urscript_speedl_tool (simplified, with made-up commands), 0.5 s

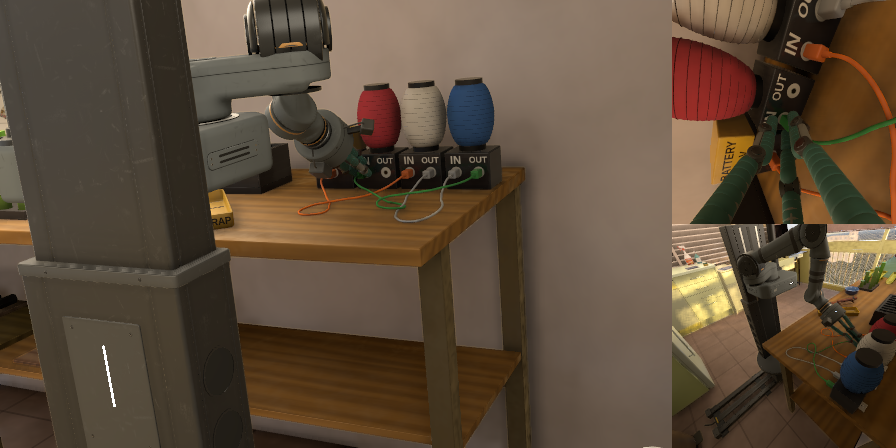R 21 297 1638, 39 51 77, 66 43 -62, 19. Base. Camera 1127, -2 24 97, 99 10 0

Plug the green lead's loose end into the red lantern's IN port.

speedl(in_tool([-0.004, 0.001, -0.003, 0.00, 0.00, 0.00]), a=5)
rq_move(190)
set_base([0.000, 0.000, 0.000])
